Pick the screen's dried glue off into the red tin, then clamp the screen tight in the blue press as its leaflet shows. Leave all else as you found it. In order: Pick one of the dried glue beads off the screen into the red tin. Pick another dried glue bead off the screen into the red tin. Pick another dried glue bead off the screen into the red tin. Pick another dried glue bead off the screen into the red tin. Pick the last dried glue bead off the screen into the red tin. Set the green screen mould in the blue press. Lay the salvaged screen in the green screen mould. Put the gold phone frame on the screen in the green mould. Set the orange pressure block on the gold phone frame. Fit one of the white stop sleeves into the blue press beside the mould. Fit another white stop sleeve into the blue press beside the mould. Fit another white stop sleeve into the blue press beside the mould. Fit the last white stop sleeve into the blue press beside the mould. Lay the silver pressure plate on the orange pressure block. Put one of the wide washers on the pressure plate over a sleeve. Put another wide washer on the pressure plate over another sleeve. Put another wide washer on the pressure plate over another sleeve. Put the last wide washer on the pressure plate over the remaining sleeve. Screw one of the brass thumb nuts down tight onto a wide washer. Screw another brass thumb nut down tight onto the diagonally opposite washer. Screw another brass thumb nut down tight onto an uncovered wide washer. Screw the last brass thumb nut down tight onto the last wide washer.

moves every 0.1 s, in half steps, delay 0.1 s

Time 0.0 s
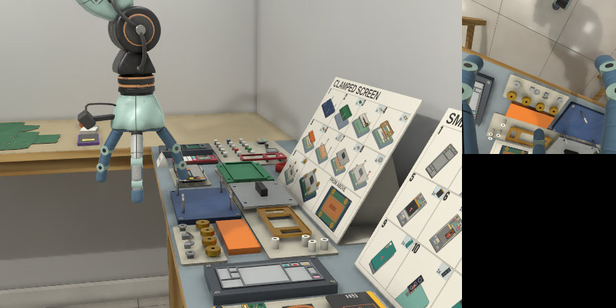C513 R460566480499600500491500600142t500418647i571541647m429541647e401444457

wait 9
R502500504500502500500t500501500i499500500m501500500
R512500523500510500500t500512500i490494500m510494500
R524502546500520500500
R539504571500532500500t500511499i491495499m509495499
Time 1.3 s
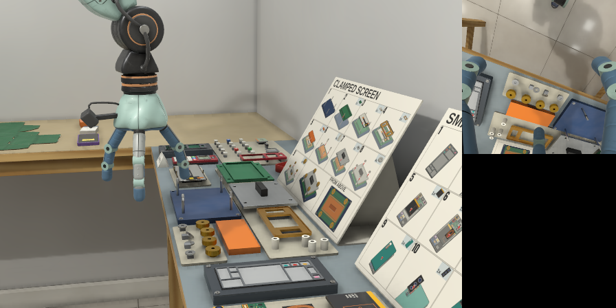C513 R462566483499600500496500600134t500425647i565537647m435537647e402445458

R547504588500540500500t500507499i491495499m509495499
R551502596500542498500t500506500i490495500m510495500
R549502592502542498500t500505500i490494500m510494500
R538502575502534498500t500505500i489494500m511494500
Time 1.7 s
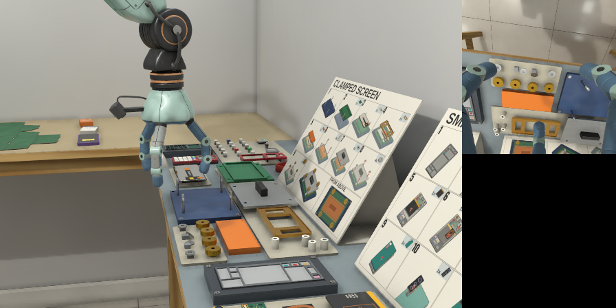C513 R472567502500600499525501597109t500435647i553531647m447531647e412450466

R526502552502524498500t500507500i490494500m510494500
R514500527t500508500i490494500m510494500
R505500508502504500500t500509500i490494496m510494496
R500500500t500509500i490494492m510494492
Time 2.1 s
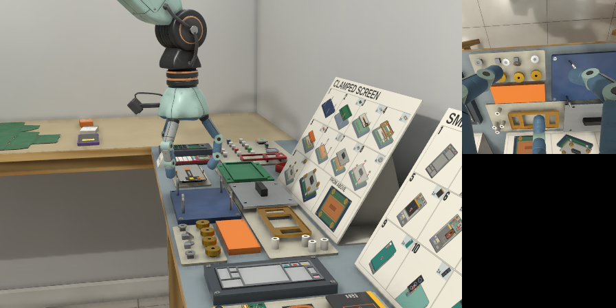C513 R477567512500600500539500592085t500444647i541524647m459524647e418454472

R500500498500500500500t500509500i489494488m511494488
Rt500510498i489494490m511494490
Rt500512493i490494494m510494494
Rt500512489i491494497m509494497
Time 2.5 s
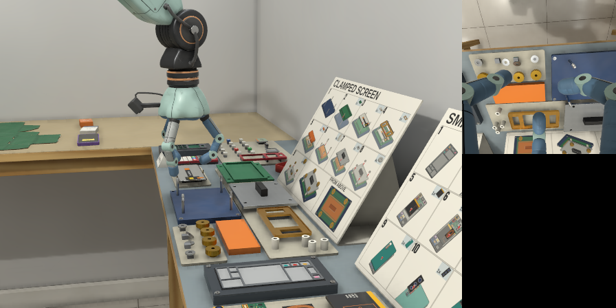C513 R477567512500600500540500592056t500456645i527516634m473516634e418454472

Rt500512489i490494499m510494499
Rt500510492i490494499m510494499 B500502500
Rt500508497i495497500m505497500 B501505501
Rt500506499i495497500m505497500 B502509502
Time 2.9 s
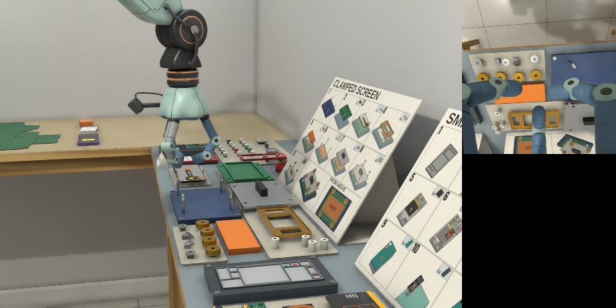C513 R477567512500600500540500592028t500471633i516509633m484509633e418454472

Rt500505500 B502513502
Rt500505500i498499500m502499500 B503517503
Rt500507500 B503520504
Rt500506500 B504524505
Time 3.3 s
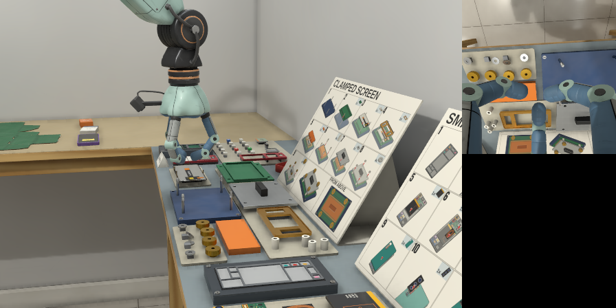C513 R477567519500600500539500592019t500477633i513507633m487507633e418454478

Rt500506500 B504527505
Rt500501499i498499499m502499499 B505530505
Rt500502498i495497497m505497497 B506532505
Rt500502500i500500499m500500499 B506534506
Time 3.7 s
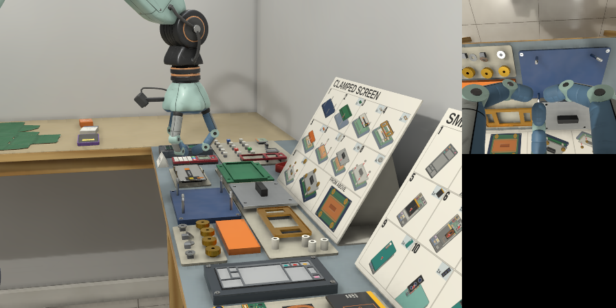C513 R477567533500600500537500593014t500483632i512507633m488507633e418454490

Ri501501501m499501501 B506536507
Rt500501501 B506537507
B506538507
B506539507
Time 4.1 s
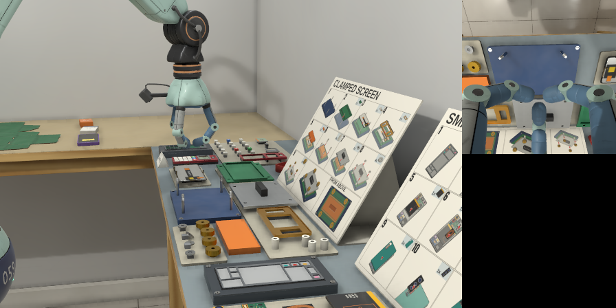C513 R476567551500600500535500593013t500485633i512507633m488507633e419454506

B506539507
B506538507
B506537507
B506535506
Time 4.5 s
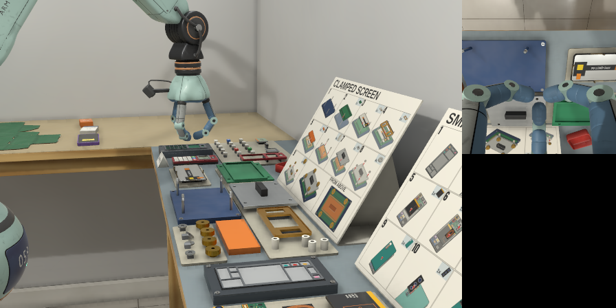C513 R475567570500600500533500594013t500485633i512507633m488507633e419454524

B506534506
B505531506
B505529505
R498500498 B504527505
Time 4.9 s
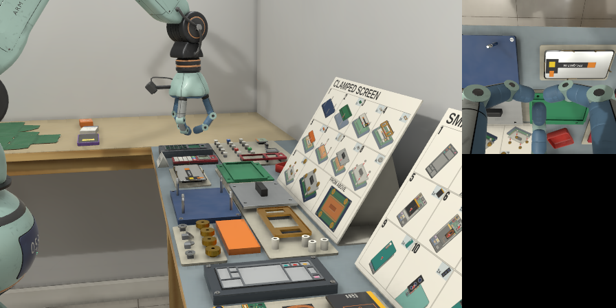C513 R474568586500600500532500595013t500485633i512507633m488507633e418454540

B504523504
B503520504
B503517503
B502513502
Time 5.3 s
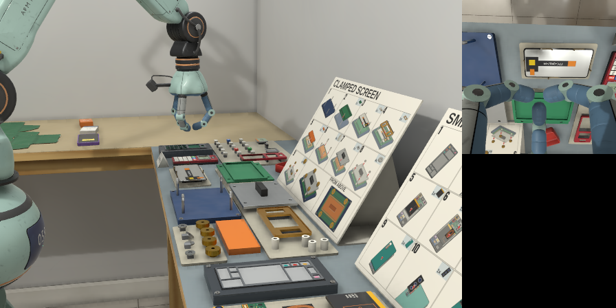C513 R473568597500600500531500595013t500485633i512507633m488507633e418454551

B502508501
B501504501
hold
hold
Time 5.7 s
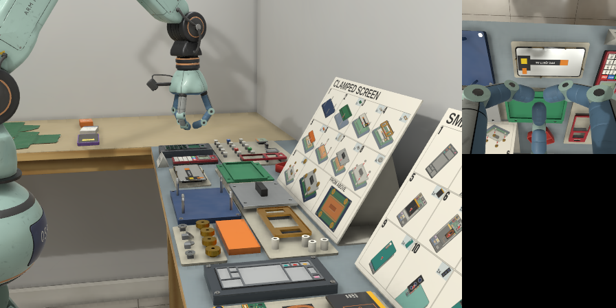C513 R472568600500600500530500595013t500485633i512507633m488507633e418454555

hold
hold
R498514522500492500500
R496530546500484500500
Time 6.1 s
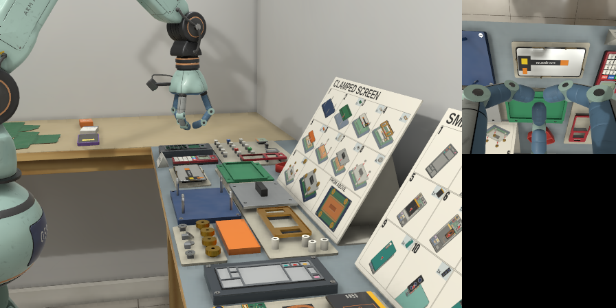C513 R472568601500600500530500596013t500485633i512507633m488507633e418454555

R495544568500476500500
R491552584500472500500
R491558588500470500500
R492562582500470500500
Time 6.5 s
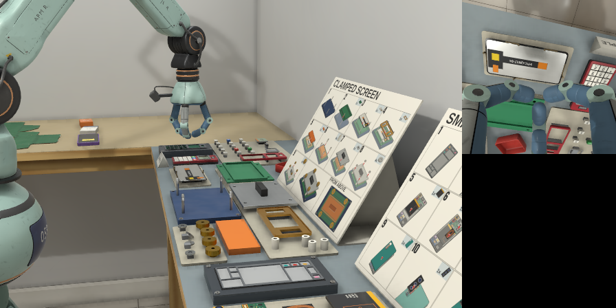C513 R471578616500600499512501599013t500485633i512507633m488507633e422461564

R496556554502480500500
R498548524
R500528506502498498500
R500510500
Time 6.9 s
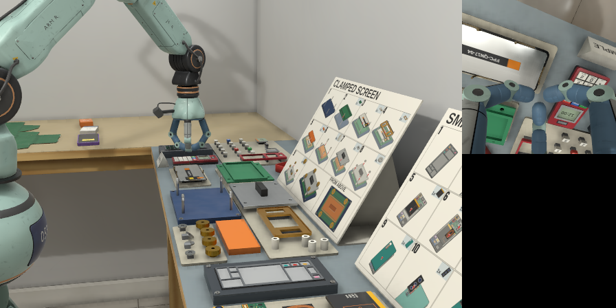C513 R470589626500600500500500600013t500485633i512507633m488507633e427470575

hold
hold
R502522498500500502500
R502542498
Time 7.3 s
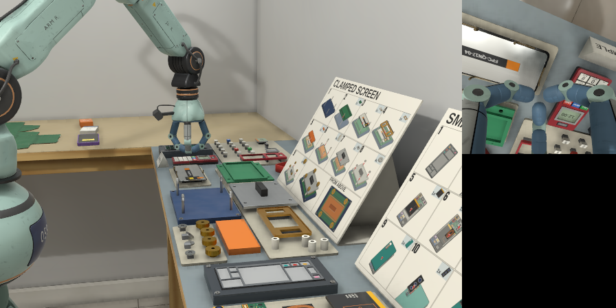C513 R470590626500600500499500600013t500485633i512507633m488507633e427470575

R502542498
R500528498
R500514500
R500504500
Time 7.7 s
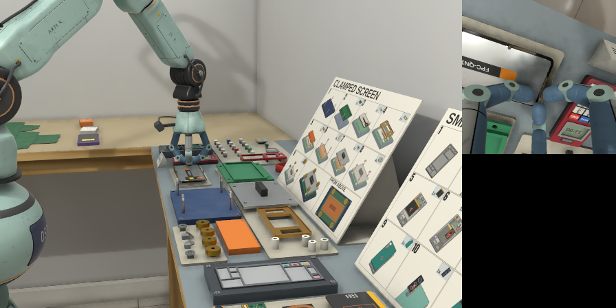C513 R470598625499600500499500600013t500485633i512507633m488507633e429475577

hold
Rt500505500i495497500m505497500
hold
Rt500505500
Rt500505500i495497500m505497500
